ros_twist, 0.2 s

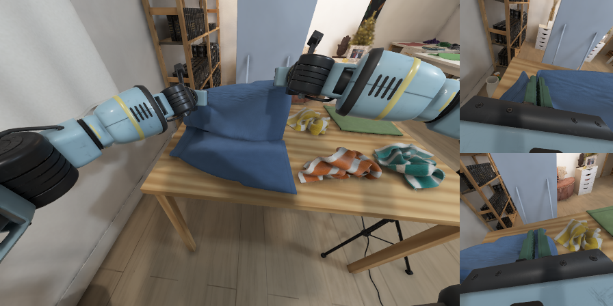R 753 -254 549, 93 -20 -31, -21 -98 0, 8. L 841 53 469, 93 -21 -31, -22 -97 -1, 4. Base. Head -6 43. Camera 226 -8 716, 73 -7 -68, -10 -100 0

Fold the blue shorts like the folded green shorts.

right_twist: {linear: {x: 0.002, y: 0.001, z: -0.001}, angular: {x: 0.00, y: 0.00, z: 0.00}}
right_gripper: {position: 0.005}
left_twist: {linear: {x: 0.000, y: 0.000, z: 0.000}, angular: {x: 0.00, y: 0.00, z: 0.00}}
left_gripper: {position: 0.000}
cmd_vel: {linear: {x: 0.000, y: 0.000}, angular: {z: 0.00}}
head: {pan: 0.00, tilt: 0.00}
